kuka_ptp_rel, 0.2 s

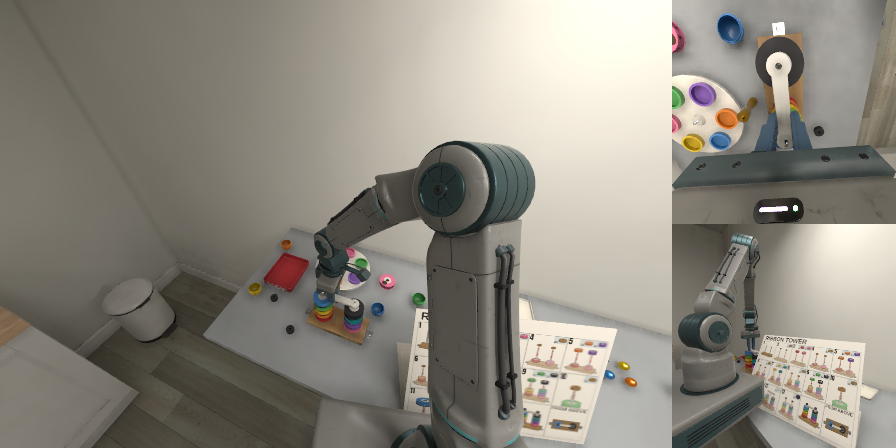R joints -8 28 29 120 -22 37 -24, 422 226 149, 0 0 -100, -97 25 0, 17. Torso joints 610. Base. Camera 7 161 780, 75 10 -65, 13 -99 0

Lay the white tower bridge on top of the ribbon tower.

PTP_REL {A1 0.10, A2 -0.02, A3 0.01, A4 0.25, A5 -0.02, A6 -0.43, A7 -0.04}
GRIP(39.8)
